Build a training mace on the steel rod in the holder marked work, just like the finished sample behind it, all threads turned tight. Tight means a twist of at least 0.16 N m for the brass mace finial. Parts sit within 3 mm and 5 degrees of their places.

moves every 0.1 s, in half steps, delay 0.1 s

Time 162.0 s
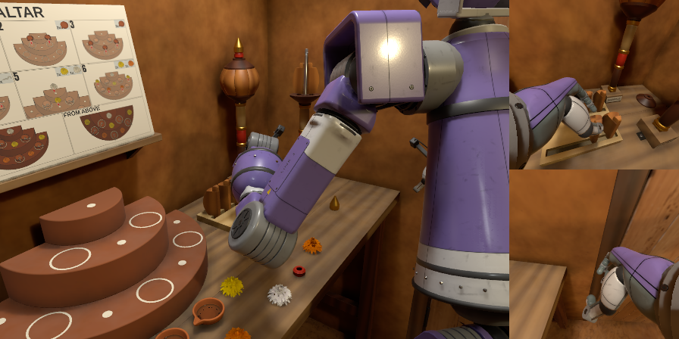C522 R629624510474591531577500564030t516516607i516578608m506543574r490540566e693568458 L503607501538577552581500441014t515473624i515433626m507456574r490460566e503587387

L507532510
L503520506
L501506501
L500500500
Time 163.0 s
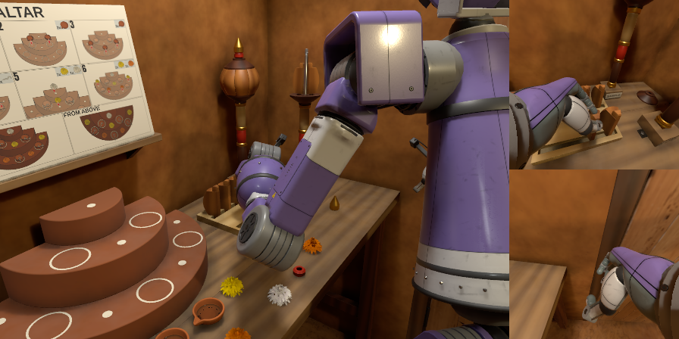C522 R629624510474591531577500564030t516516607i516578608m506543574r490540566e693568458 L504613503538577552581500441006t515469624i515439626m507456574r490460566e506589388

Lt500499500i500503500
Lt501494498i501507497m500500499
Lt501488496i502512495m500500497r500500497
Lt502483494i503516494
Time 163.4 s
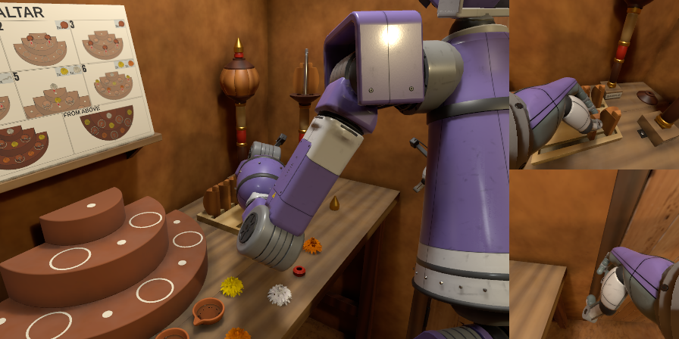C522 R629624510474591531577500564030t516516607i516578608m506543574r490540566e693568458 L504613503538577552581500441003t515467625i516442626m507456574r490460566e506589388

L500500500503500500500m500500497r500500497
Lm500500497r500500497
L500500500500500500500i502516494m500500497
Lm500500497r500500497
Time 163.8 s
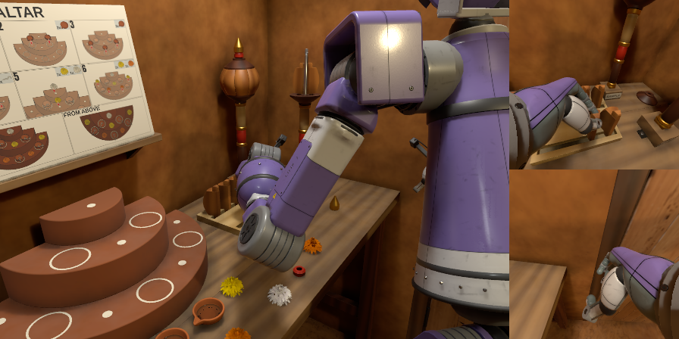C522 R629624510474591531577500564030t516516607i516578608m506543574r490540566e693568458 L504613503538576553581500441001t515466624i516442626m507456570r490460562e506589388

hold
L500496500m500500497r500499497
L500480500
L500460500m500500497r500499498
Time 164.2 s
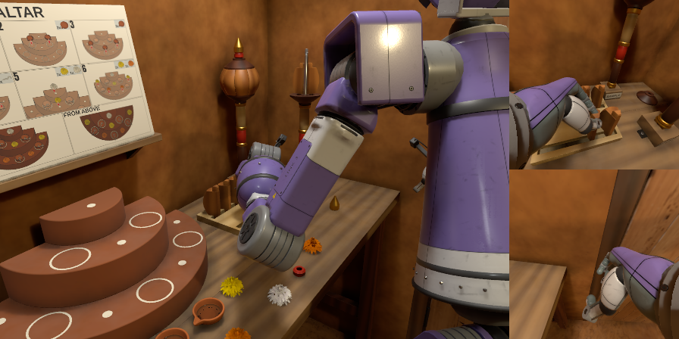C522 R629624510474591531577500564030t516516607i516578608m506543574r490540566e693568458 L504613503538577552581500441002t515466624i516442626m507456567r490459559e506589388

L501438499e473486511
L500420500m500499498r500499499e465482517
L497412500e461480524
L496410502e460476528
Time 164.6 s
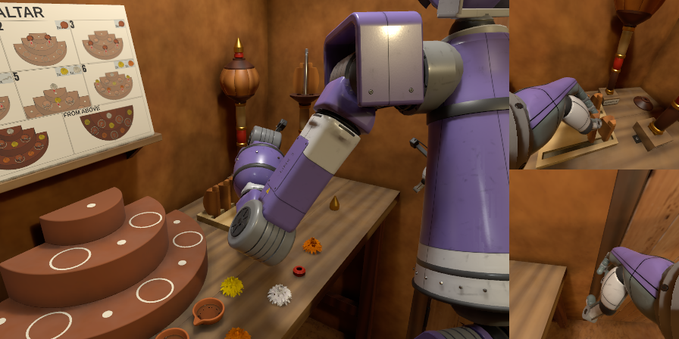C522 R629624510474591531577500564030t516516607i516578608m506543574r490540566e693568459 L504601503538576552581500442002t515466624i516442626m507456564r490458557e501587390

L489410503
L479408505500500497500
L461408510501500496500
L450406516501500496500
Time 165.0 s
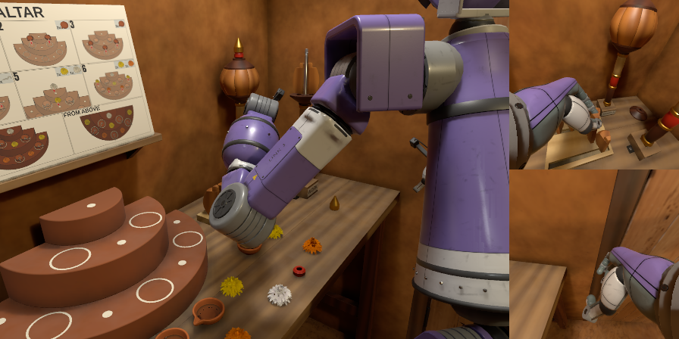C522 R629624510474591531577500563030t516516607i516578608m506543574r490540566e693568459 L502582503538576552581500442002t515466624i516442626m507455563r490458556e493581397

L450404521501500496500
L461396527503500494500
L478392529503502494500e451428555
L494388533501502496500
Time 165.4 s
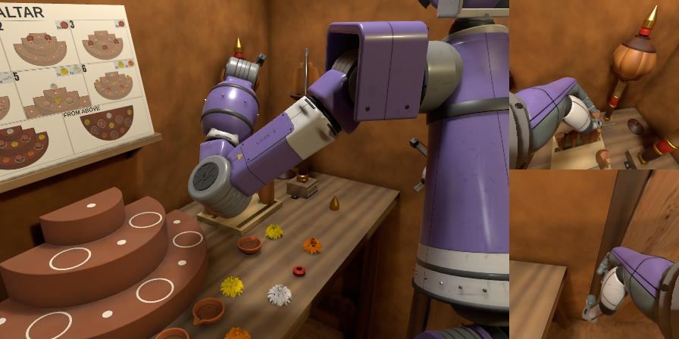C522 R629624510474591531577500563030t516516607i516578608m506543574r490540566e693568459 L492558508541574553581497442002t515466624i516442626m507455563r490458556e480566411

L511392535500500494500
L524396536
L538402538498498496500e493432589
L547412541496498496500
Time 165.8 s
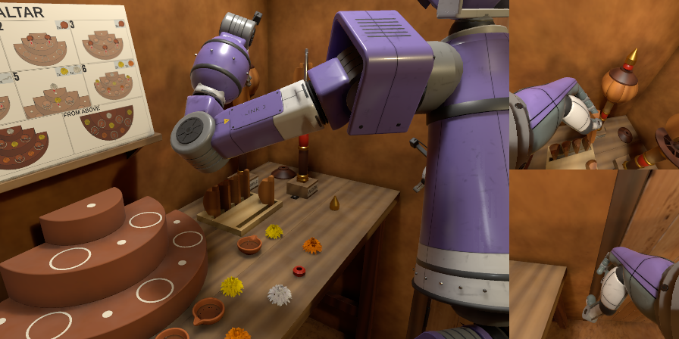C522 R629624510474591531577500563030t516516607i516578608m506543574r490540566e693568459 L494538515544573553581494441002t515466624i516442626m507455563r490458556e475553421

L554436551498500496500
L557460562501500496500
L561478576501500496500
L558488582503500494500
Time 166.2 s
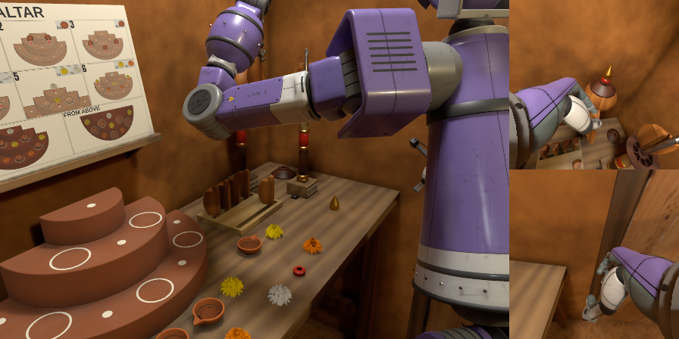C522 R629624510474591531577500563030t516516607i516578608m506543574r490540566e693568459 L507524527546573551581490442002t515466624i516442626m507455563r490458556e482544447

L559494586503500494500
L559498583504500496500
L557504565504500496500
L557510545
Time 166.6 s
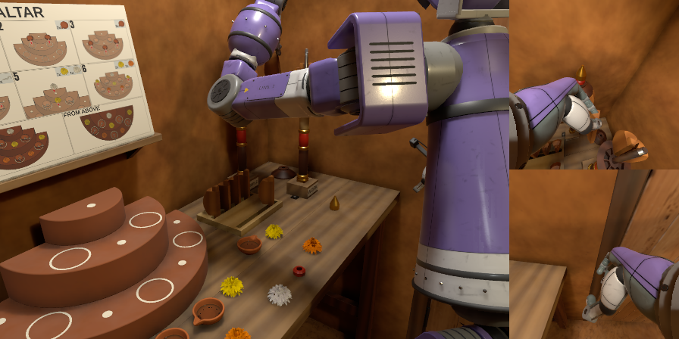C522 R629624510474591531577500563030t516516607i516578608m506543574r490540566e693568459 L519523544549570552580487442002t515466624i516442626m507455563r490458556e493543461

L549514521
L540514504
L524510498
hold
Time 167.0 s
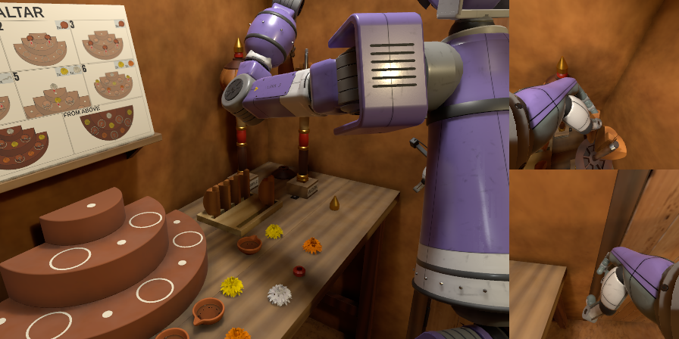C522 R629624510474591531577500563030t516516607i516578608m506543574r490540566e693568459 L528526548549570552580487442002t515466624i516442626m507455563r490458556e497544464

hold
hold
hold
L501502496500494497500
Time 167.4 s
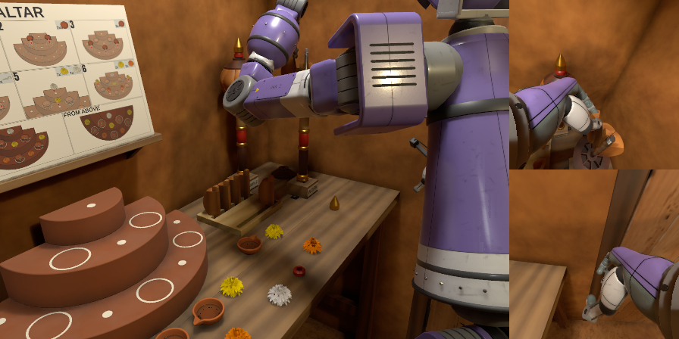C522 R629624510474591531577500564030t516516607i516578608m506543574r490540566e693568459 L530526548549569553580487442002t515466624i516442626m507455563r490458556e497545464

L503506494498490496500
L504508493498488496500
L504508493500488497500
L503508494
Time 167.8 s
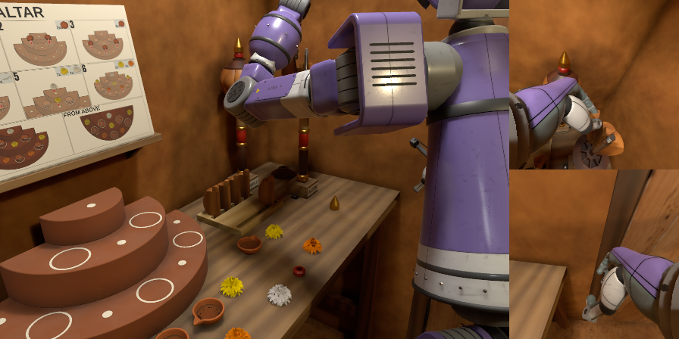C522 R629624510474591531577500564030t516516607i516578608m506543574r490540566e693568459 L530527547548569555583485447002t515466624i516442626m507455563r490458556e498545465

L503508497
L497506497
L493506496
L490506496
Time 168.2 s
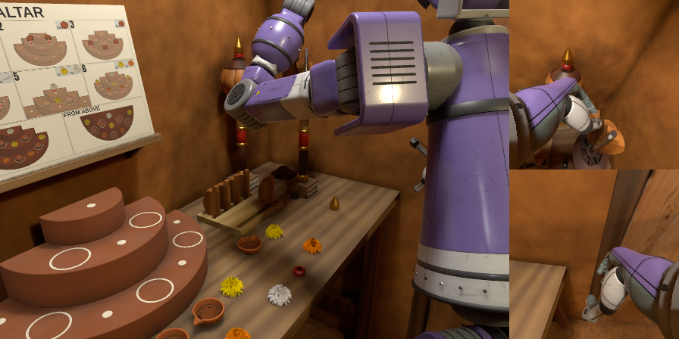C522 R629624510474591531577500564030t516516607i516578608m506543574r490540566e693568459 L530529546546568557585485449002t515466624i516442626m507455563r490458556e497547464

L490506496
L494504497
L500506500
hold
